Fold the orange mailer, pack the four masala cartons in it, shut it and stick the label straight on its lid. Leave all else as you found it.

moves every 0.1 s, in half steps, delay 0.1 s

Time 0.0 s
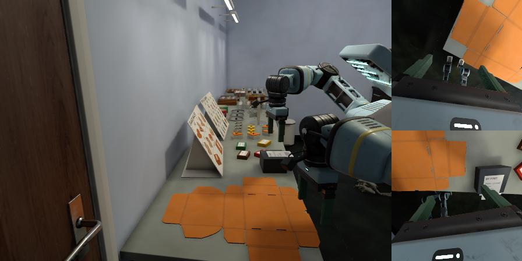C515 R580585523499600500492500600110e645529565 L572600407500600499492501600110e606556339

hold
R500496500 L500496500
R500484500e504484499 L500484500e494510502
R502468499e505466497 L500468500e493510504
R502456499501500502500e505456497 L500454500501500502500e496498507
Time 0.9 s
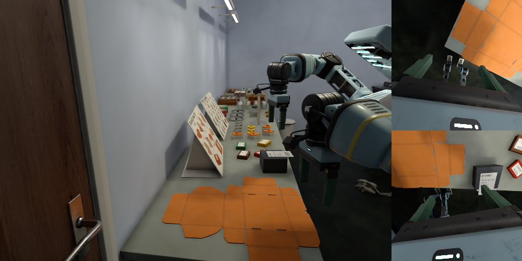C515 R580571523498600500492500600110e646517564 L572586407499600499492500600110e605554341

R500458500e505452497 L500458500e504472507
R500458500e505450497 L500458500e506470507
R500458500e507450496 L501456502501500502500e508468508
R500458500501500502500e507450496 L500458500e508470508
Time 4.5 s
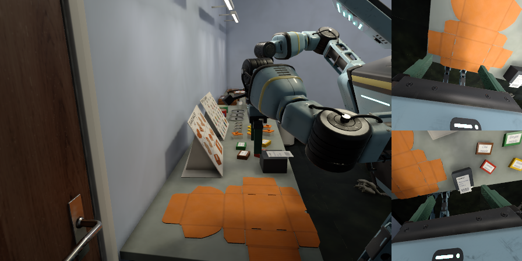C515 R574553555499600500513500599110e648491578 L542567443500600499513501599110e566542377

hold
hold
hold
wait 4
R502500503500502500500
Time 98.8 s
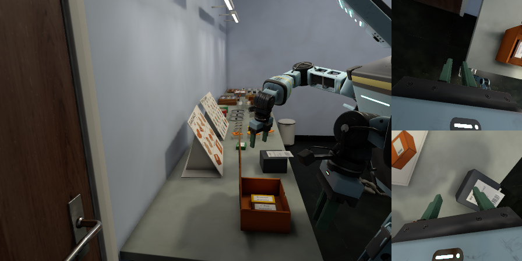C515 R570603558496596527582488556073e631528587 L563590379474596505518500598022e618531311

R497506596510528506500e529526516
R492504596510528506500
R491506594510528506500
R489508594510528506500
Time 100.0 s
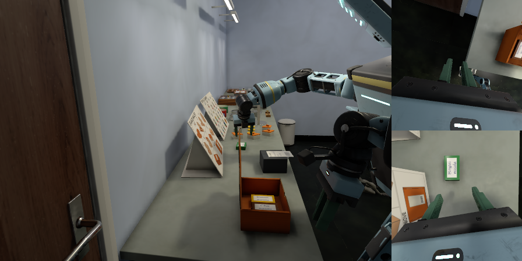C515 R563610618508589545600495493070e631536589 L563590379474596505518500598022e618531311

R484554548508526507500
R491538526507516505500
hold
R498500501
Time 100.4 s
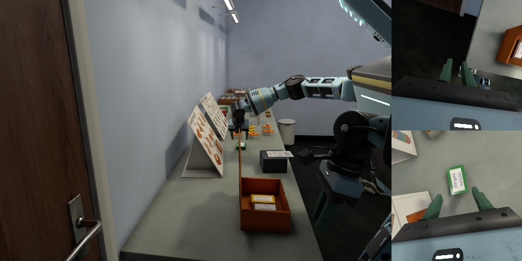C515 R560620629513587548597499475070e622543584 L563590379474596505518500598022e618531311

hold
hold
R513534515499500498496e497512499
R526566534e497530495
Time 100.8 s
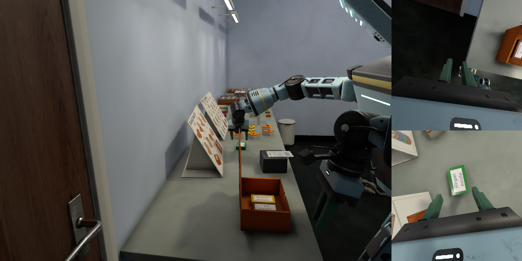C515 R560620629512587548597500475070e622543583 L563590379474596505518500598022e618531311

R524574539500500500496e493542492
R511556533e488538486
R505536518500498500496
hold
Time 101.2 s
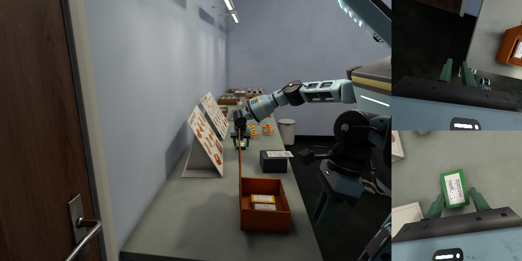C515 R564633636513587548597499475062e620551582 L563590379474596505518500598022e618532311

R499500498500500500496
hold
R500500500500500500496
hold
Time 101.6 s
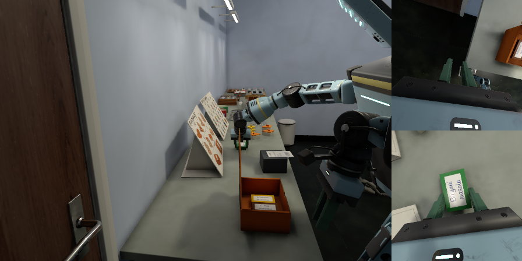C515 R564635637513587548597499476054e619552581 L563590379474596505518500598022e618531311

R500500500500500500496
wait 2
R504464486500490500500
R508426473500482500500
R514414455498478501500
R518428435500476500500e577462539
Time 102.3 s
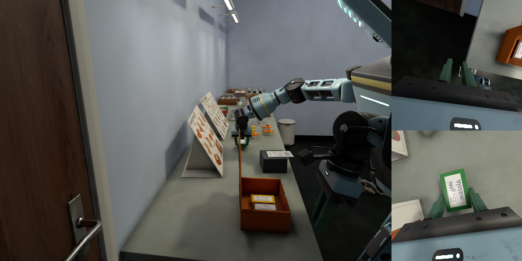C515 R565627634509587549598500482054e625545586 L563590379474596505518500598022e618531311

R518438418500474500500e571476531
R517448408500474500500e563478522
R517456401500474500500
R516466394499472498500
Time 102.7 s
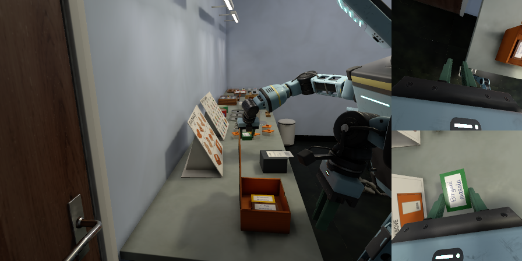C515 R568613618499587550600500501054e641538592 L563590379474596505518500598022e618532311

R515472393499472498500
R513476394499472498500
R512480395500472500500
R509484394500474500500e489490497
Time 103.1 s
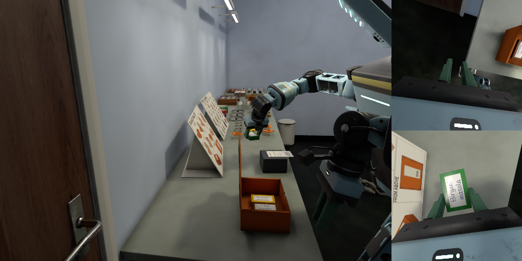C515 R572607595490587549598500522054e647537594 L563590379474596505518500598022e618531311

R506488393499474498500e475486493
R503490395499472498500e467488491
R504492397499472498500e465492490
R502492398500472500500e453492483
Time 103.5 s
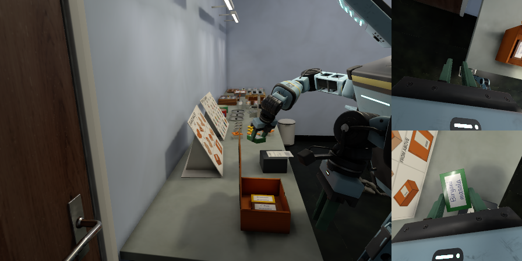C515 R573604573480587546591500541054e643535593 L563590379474596505518500598022e618531311

R499492400498474501500e450488480
R498496400499474498500e439490473
R496498399499472498500e438492471
R494498400500472500500e435492466
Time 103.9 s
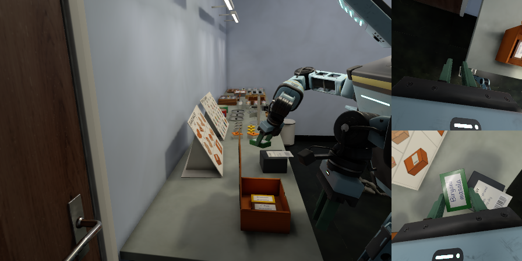C515 R573602551472587541581499558054e631533589 L563590379474596505518500598022e618531311

R493500403498472501500e432490458
R492502404500472500500
R490502405500472500500
R486500407498474501500
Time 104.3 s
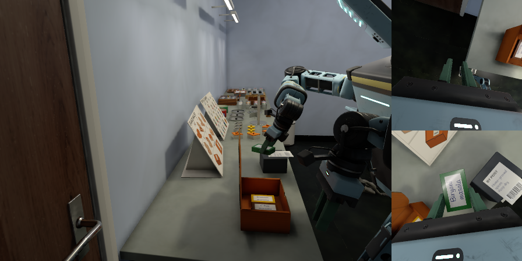C515 R571602529464587534567499574054e616532580 L563590379474597504518500598022e617532311

R486504407498474501500e440498442
R485506408500472500500e441496437
R484508410500472500500e448500440
R482510411499472498500e453506437
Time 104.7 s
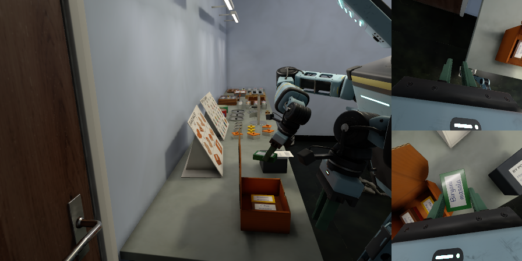C515 R568603509457587526551499586054e603531567 L563590379474596505518500598022e618531311

R479512413500472500500e458508441
R480516415498472501500e463510438
R480526420498472501500
R478536428500472500500
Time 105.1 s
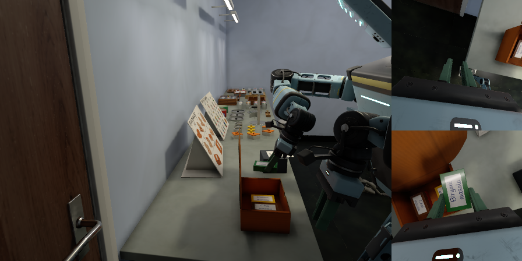C515 R564606490453587516532499595054e593533554 L563590379474596505518500598022e617531311

R484536447500478500500
R492518477
R497504495
hold
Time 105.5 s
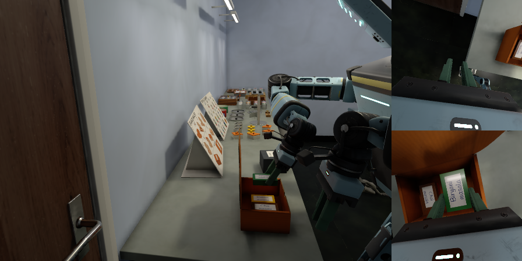C515 R560612479451587509517499598054e589537546 L563590379474596505518500598022e618531311

hold
R496540500500498500500e498520497
R492578502e497544490
R495580503e497548490
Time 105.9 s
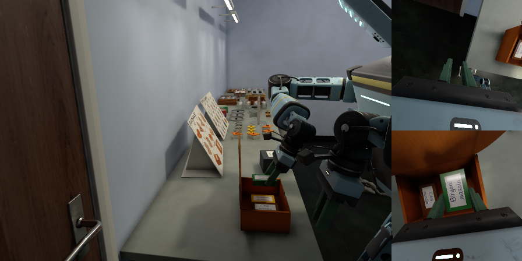C515 R560615479451587509517499599054e589539545 L563590379474596505518500598022e618531311

R498558501500498500519e498536492
R500532500
R502510499
hold
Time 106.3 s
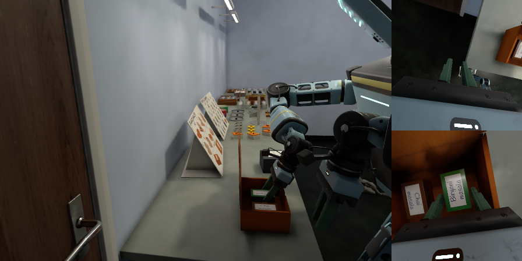C515 R559629479451587509516499599071e588547544 L563590379474596505518500598022e618532311

hold
hold
R500458500
R499420503498498501497e505446518 L497500502501504502500
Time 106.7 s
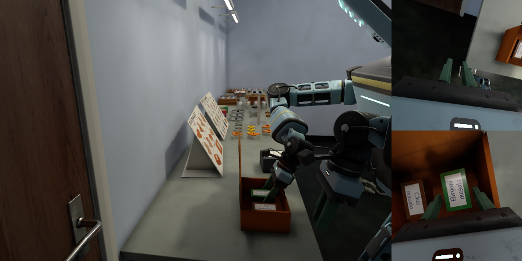C515 R559628479451587509516499599073e589547544 L563590379474596505518500598022e618532311

R503426517498486501500 L486498515505516504500
R509454532498470504500 L475500528507528505503
R509468541498464504500 L466502538508536507500
R506470543496462505495 L464500539511538507506
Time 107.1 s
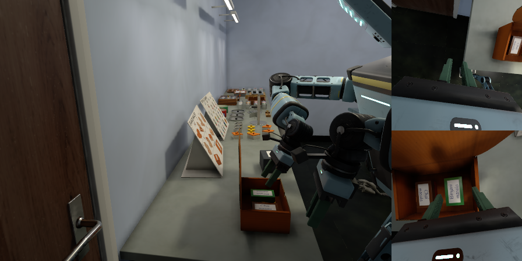C515 R560614483449586500501501600070e592537552 L559590383473595512532497595022e616531312

R505470541496462505500 L465500536511536507500
R505470541498462504500e561468571 L467500535511536507507
R502468540498462504500e564466565 L468500537511536507500
R500470544496464505495e569470562 L468498537511536507500
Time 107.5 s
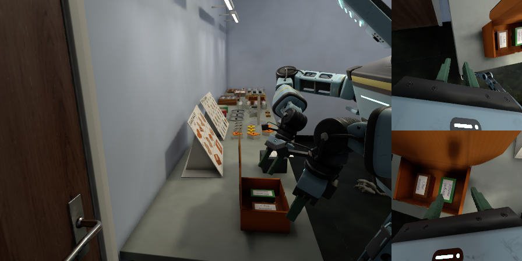C515 R561607492448584483473503596065e604531569 L552591391473592527557492582030e612530314

R500472544495462503500e575480559 L469498538511538507500
R497474543497462502497e572498554 L469498538511538507504
R492470543498462504500e572508551 L469498538510536510500
R495476544498462504497e564508540 L470502536509536508500
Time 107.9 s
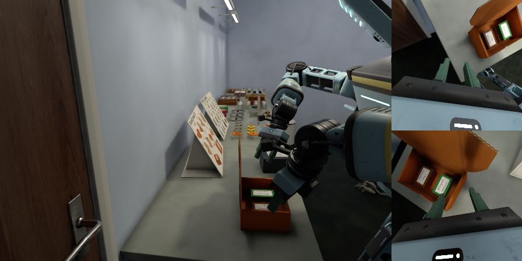C515 R561601502453582467448504585057e620527581 L545590399478588541578490562034e606529317

R491472542497462506500 L470496536511536507500
R489478541498464504500 L472502536511534507504
R485474538498464504500e533520518 L472498536509534508500
R482476538496464505495e525536516 L474498535509534508500
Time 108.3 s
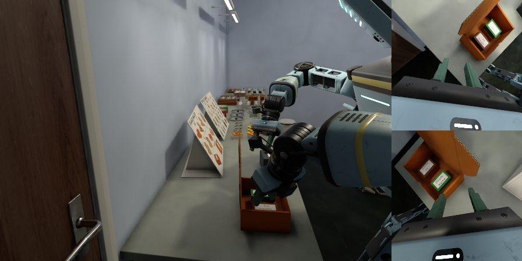C515 R559595511461580454427504568054e631527588 L539590407485584553592491539038e599530322

R480478539496464505500e511528507 L472498536511536507500
R472478536497462506500e498514501 L473498538511536507504
R464478525497460506500 L473496538511536507500
R458486515498460504495 L473500538511536507500
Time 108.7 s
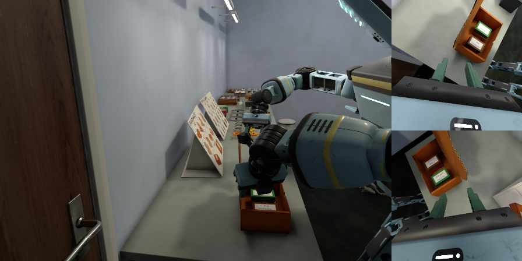C515 R554590519472577443411502546049e635533590 L533589415496579562599494513042e591533328

R455492498496462505500 L473498538509536508500
R456496479496462505500 L476496539509536508500
R470500480498472504500 L484498529507526505500
R487500489 L493500513504512502503
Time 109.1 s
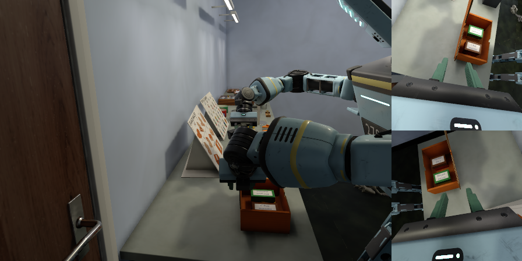C515 R544588518488575435402501519044e623536584 L528589423510574566599499486042e583537337

hold
hold
hold
hold
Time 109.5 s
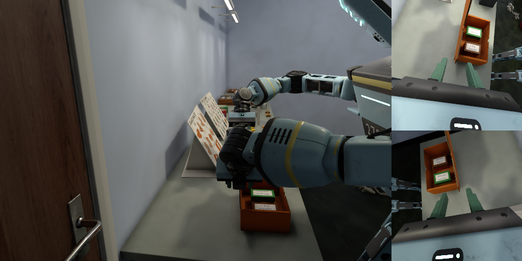C515 R544588517488575434401500517044e620536583 L528589424511574567599500484045e581538340

hold
hold
L500498500
hold
hold
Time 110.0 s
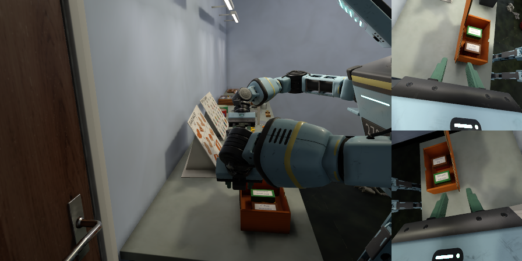C515 R544588517488575435402500517044e621536583 L528589424511574567599500484045e581538340

L500498500
hold
L500498500
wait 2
R497524479500500500490 L503524521500500500489e491502512
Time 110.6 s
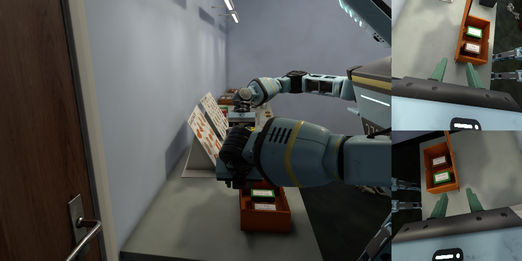C515 R544588517488575435402500517044e621536583 L528588424511574567599500484045e581538340

R495548459500500500480e478510485 L507548542500500500479e483512523
R495554455 L509554545e483520526
R494540462 L507540537e487516521
R499524478 L506524522
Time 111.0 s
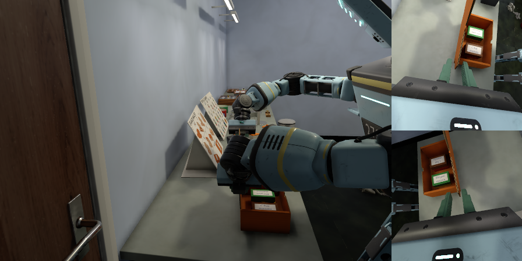C515 R543596511488575434402500517024e617538580 L529596430511574567599500484024e578540343

R502510492
L500500500
R500500500500500500476 L500502500500500500476
hold
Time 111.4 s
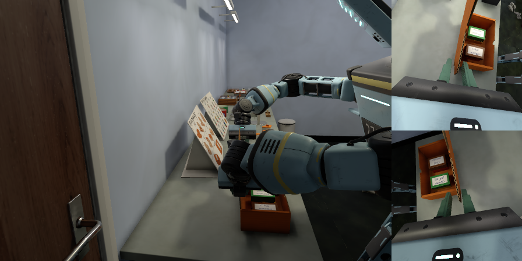C515 R543599508488575435401500517024e615539579 L529599433511574567599500484024e577542345

L500500500
hold
R502500499500504500500 L500498500500498500500
R505500497500516500500 L504498500500484500500
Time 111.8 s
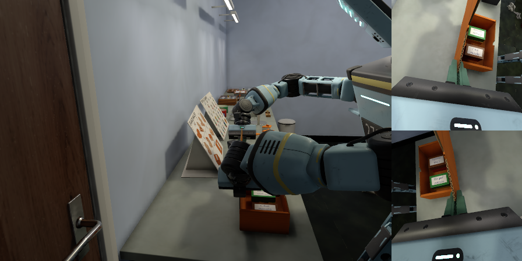C515 R543599508488575435402500517002e615539579 L530599433511574567599500484002e577542345

R511500496500530500500 L512498500500470500500
R515500494500538500500 L516498500500462500500
R515500494502540499500 L517498502500462500500
R513500495502540499500e515460506 L514500501500460500500e513458483
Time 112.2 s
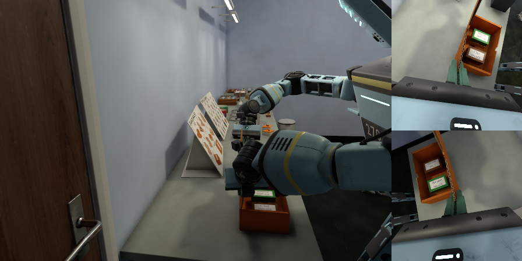C515 R545599507476575438407499536002e620537582 L531599433499574568600500502002e581539340

R513502495502538499500e507462501 L513500502500462500500
R510502494502532499500e505478502 L513500502498466501500
R510502494502528499500e506496503 L511500503498472501500
R509502492500526500500e505508504 L512502505500474500500e500464512
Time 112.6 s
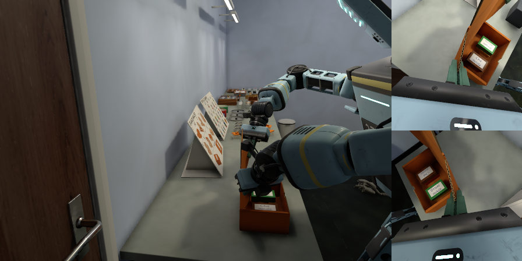C515 R547599506459574447420499559002e622530584 L534599434479573565596501529002e583530338

R508502493500526500500e505520504 L512502505500474500500e499492503
R508504491500528500500e503532505 L513504507500474500500e501526490
R508502491500530500500e499532503 L513502507500472500500e502546487
R508504491501532502500 L513504507500468500500e500548491
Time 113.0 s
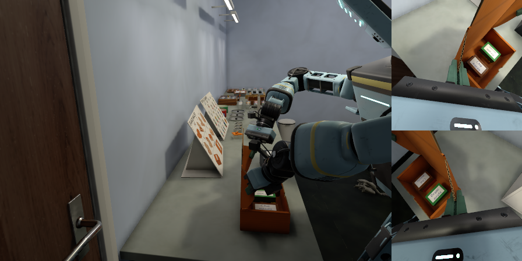C515 R549599504449574456433498574002e624534585 L537599434466573560588502548002e584527338

R509504488501536502500 L514504508501464502500
R508504486500538504500 L513506511501462502500
R508506486498538505500 L513506511502462503500
R507506484499538507500 L513508511503462505500
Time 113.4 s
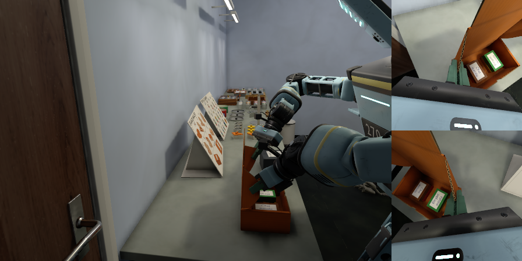C515 R551599502437572471455497589002e621541584 L540599436450571550572503569002e583537337

R507506484498538508500 L514508513503462505500
R507506484498538508500e453526462 L514508513505462504500
R507506484498538508500 L514508513505464504500
R506506485498534508500 L511510512506466506500e473528554
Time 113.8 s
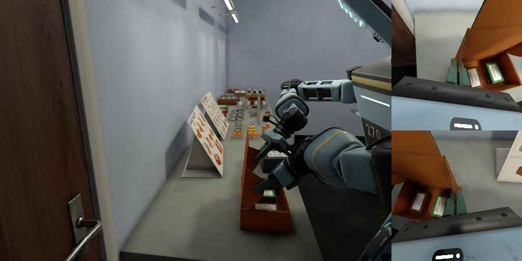C515 R554600499427567490483496598002e613547577 L542600438433566535549504587002e578545344

R506508485497532511500 L510512513507466508500
R505508484495532512500 L510512513507466508500
R505508484495534512500 L510512513509468508500
R505508484495532512500 L510512513508468507500
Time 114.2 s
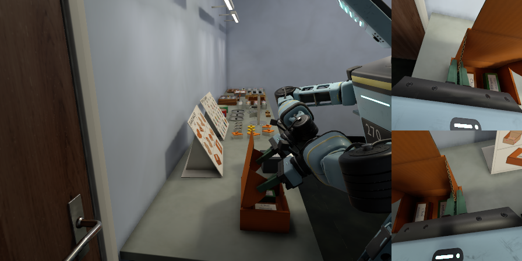C515 R555601496421561508509499600002e604555567 L545601441422559519524501597002e573552357

R506510485496528514500e471532445 L511514512508470509500
R509514488498518522500e481532454 L516520507508480518500
R513520490502510529500e489536465 L517526502509490527500e503538533
R516522491504506532500e495538466 L518528499508494530500e505538529
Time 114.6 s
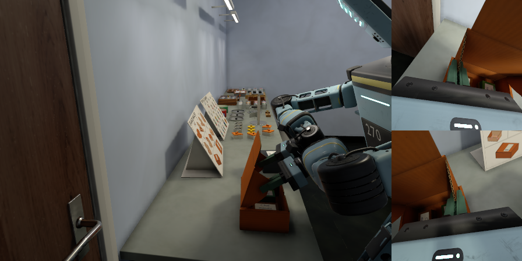C515 R556603493417550524530504595002e598563556 L547603443413549505504496600002e571561368

R515522494503502530500e497534470 L518528499507496528500e507538528
R512520498509492527500e501522486 L514528497500504525500e507530512
R510520501514484524500e510520501 L511528491493514525500e512528493
R511518503516482521500e519522512 L508526491490518524500e516528479
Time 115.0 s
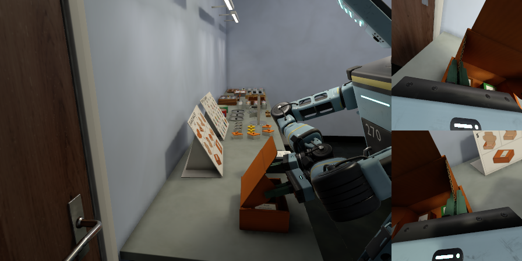C515 R560608492408528527530508595002e597570550 L550607442404526506504492600002e572568373

R509518504515484519517e521524516 L508524491491516521500e518530479
R504512500510488510500e513514511 L506518494495508512500e513520486
L502512496497502502500
hold
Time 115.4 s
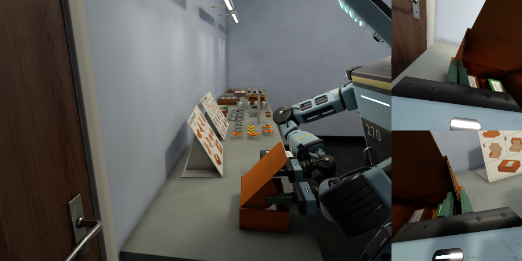C515 R562611493403512519519502598019e601574552 L552610441402510516516498599002e574573370

R509500500
R544496493e525540504
R576492492499500498500e566582520
R562494529499500494500e594568561
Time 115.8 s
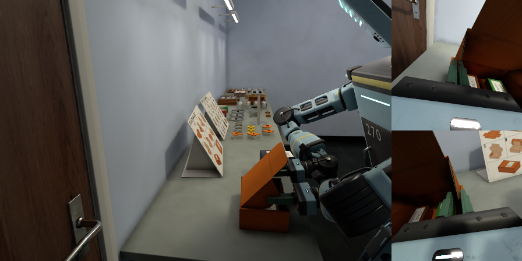C515 R565611492402513518518501598019e603577553 L552610441402510516516498599002e574573370

R528494574501498490500e602516599
R497496575506494483500e571470593
R483496551510492474500e532448565
R475494533512490468500
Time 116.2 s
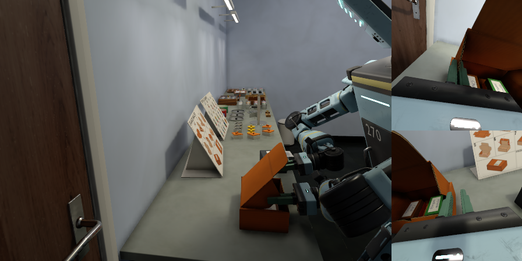C515 R573610503404521517517498599019e621583569 L552610441402510516516498599002e574573370

R476492530512490468500
R477488532512490468500
R477482529514490467500
R478476526515490469500
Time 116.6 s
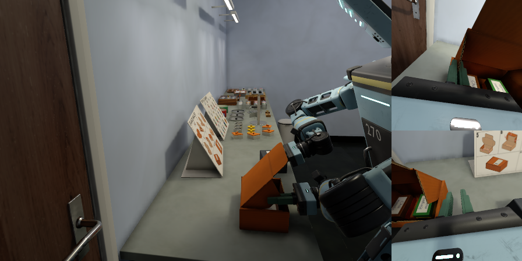C515 R568608510410542513508487599019e624570578 L552610441402510516516498599002e574573370

R481472522513490470500
R484470521512492468500e494436515
R487466517512492468500
R488464511512490468500
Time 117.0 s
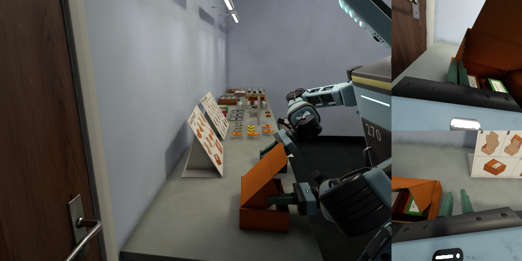C515 R564602515421560511496477597019e624557583 L552610441402510516516498599002e574573370

R493462508512490468504
R496452505512482473500
R496442500512474477506
R496440493512470480500
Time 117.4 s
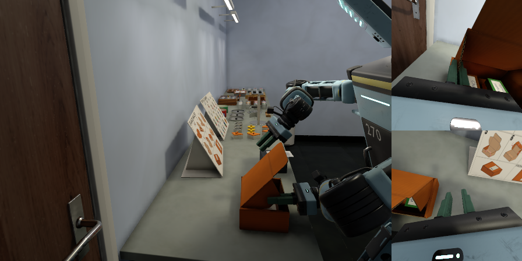C515 R562593517435575511481470594023e623546584 L552610441402510516516498599002e575573370

R496444484510470481503
R496448472510468481500e480454486
R498452464512468480500
R499460454512468480500
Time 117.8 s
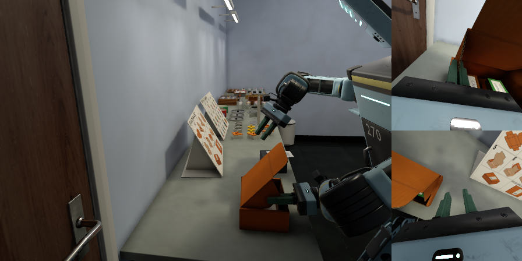C515 R561580514445583503456468584028e621536583 L552610441402510516516498599002e574573370

R498468448510470481505
R498478444510470481500
R499484441510470481500
R499492436512468480500
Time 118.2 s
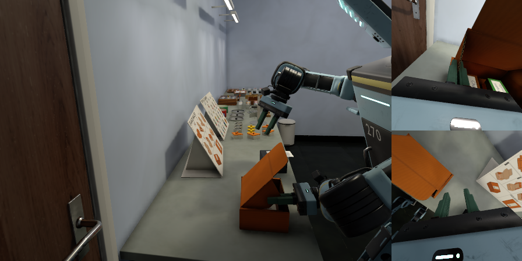C515 R561573503457590498434470569033e612529575 L552610441402510516516498599002e574573370

R499498436510468481505
R497502437511470482500e453486441
R497506437511470482503e456486438
R499512436510468481500
